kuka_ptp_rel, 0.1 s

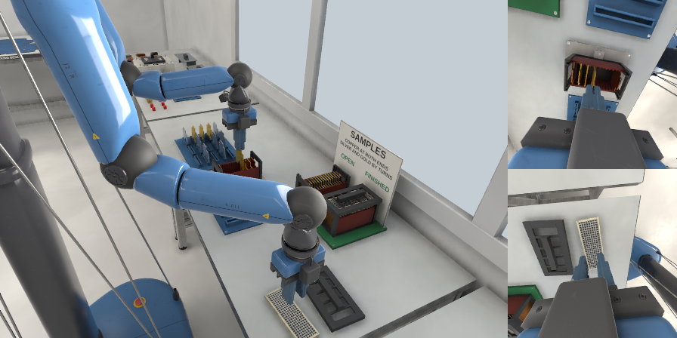R joints 36 6 82 0 -88 47, 396 -447 881, 0 0 -100, -99 -12 0, 20. L joints -21 12 86 0 -98 -69, 485 63 947, 0 0 -100, -100 -1 0, 2. Torso joints 845. Base. Camera 122 -825 1478, 36 76 -54, 91 -41 2

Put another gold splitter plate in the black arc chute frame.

R: PTP_REL {A1 0.02, A2 0.02, A3 -0.05, A4 0.01, A5 0.01, A6 -0.02}
L: PTP_REL {A1 -0.03, A2 0.04, A3 -0.83, A4 -0.01, A5 0.78, A6 0.03}
L: GRIP(0.0)
